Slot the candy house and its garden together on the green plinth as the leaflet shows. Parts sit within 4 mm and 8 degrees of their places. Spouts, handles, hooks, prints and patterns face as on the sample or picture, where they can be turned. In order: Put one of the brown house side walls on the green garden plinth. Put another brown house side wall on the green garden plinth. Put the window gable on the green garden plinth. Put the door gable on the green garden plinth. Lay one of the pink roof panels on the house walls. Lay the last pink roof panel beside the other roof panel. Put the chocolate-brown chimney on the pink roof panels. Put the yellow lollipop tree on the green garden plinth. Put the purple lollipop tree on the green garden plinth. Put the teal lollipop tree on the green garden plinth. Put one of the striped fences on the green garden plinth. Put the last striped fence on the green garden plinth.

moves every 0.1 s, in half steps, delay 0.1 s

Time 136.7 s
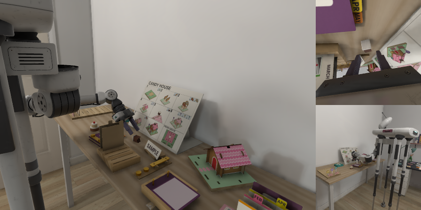C517 R474609477561572467549499587045e359569455

R504526497
R503512499
hold
hold
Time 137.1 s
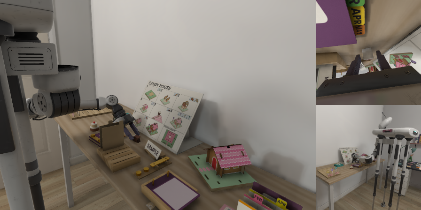C517 R474614477561572467549499587045e360570455

R503504499
R504510497
R504508497
hold
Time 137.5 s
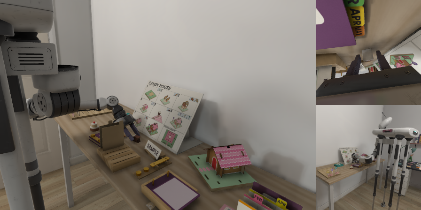C517 R475615476561572466549499587045e360571455

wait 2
R500500500500500500460
R500500500500500500460
R500500500500500500460
hold
R500500500500500500460
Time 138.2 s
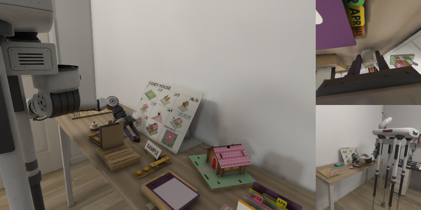C517 R475615476561572467549499587027e360571455

hold
hold
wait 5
R498478499
R501454498501502503500
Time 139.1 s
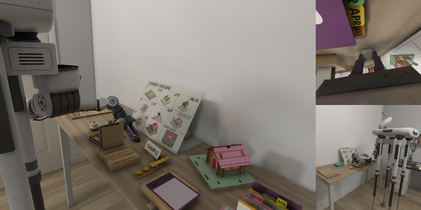C517 R475614476561572467549499587026e360570455

R512440493511506510500
R528436485520510514500
R544442473525514517500
R558450464526514519500
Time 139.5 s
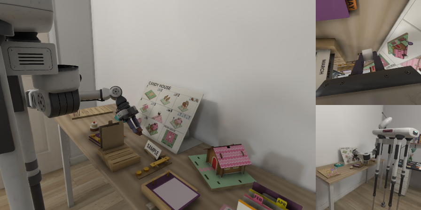C517 R481601473551581472555494583026e365556465

R569456458526514519500
R576462455526514519500
R578468454526514519500e621426562
R578470454527514518500
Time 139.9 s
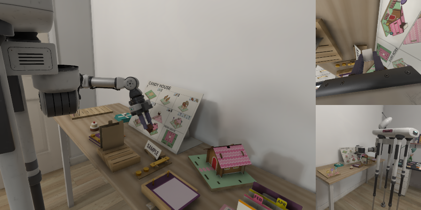C517 R497592464535592485565488575026e387538479

R581474453525512517500
R582476451525512517500
R582478451524514519500
R583478454524514519500
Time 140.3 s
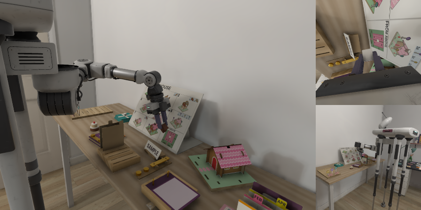C517 R515587454521598500574484565026e418523485

R583480454524512519500
R582482451525512517500
R582484451525514517500
R584484452526514519500
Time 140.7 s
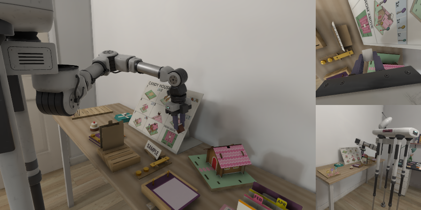C517 R533582444508598517582484555026e451513478

R585484450526514519500
R585486450525514517500
R585488450527514518500
R585488453526514519500
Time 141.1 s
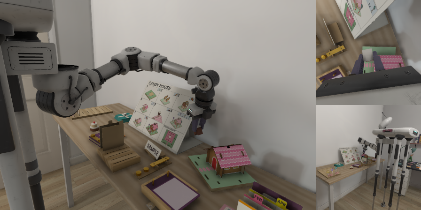C517 R551579434496594535589487543026e479510460

R584492452526514519500
R580494455529516519500
R571498459529516519500
R561502467525514517500
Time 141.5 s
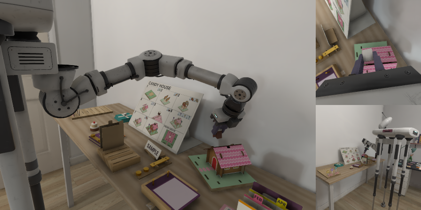C517 R569577424487583554595494532026e499514436

R545506477522512515500
R527510486518510513500
R512516495512506508500
R504520500
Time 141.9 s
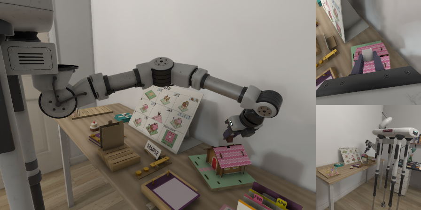C517 R575579421484574565597499525026e506520422

R502518501500502500500
R500510500
hold
hold
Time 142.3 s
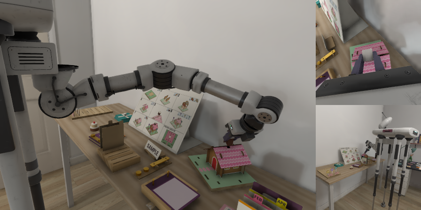C517 R576581421484574565597500524026e506521422

hold
R500508500500502500500
R500514500500504500500
R500516500
R501512498
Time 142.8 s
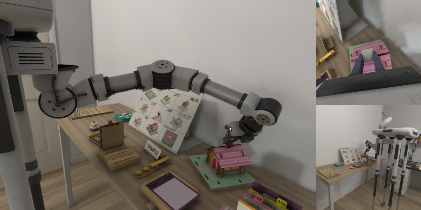C517 R576584421485574565597500523026e506522423

R501508498
hold
hold
hold
R500504500
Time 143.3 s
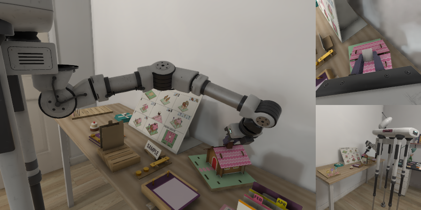C517 R576585421485574565597500523026e507522423

R500508500
R500510500
R498510499
hold
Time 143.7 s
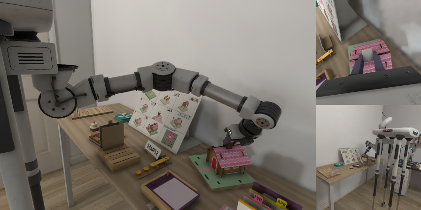C517 R576585421486574566597499523026e507523423

hold
R500506500496500503519
hold
R498504499
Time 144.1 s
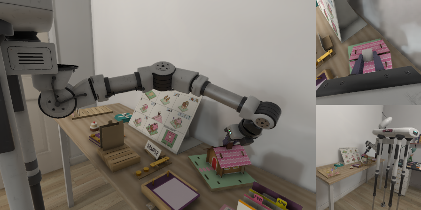C517 R576585421485574566597499523026e507523423

hold
R500502500
hold
hold
hold
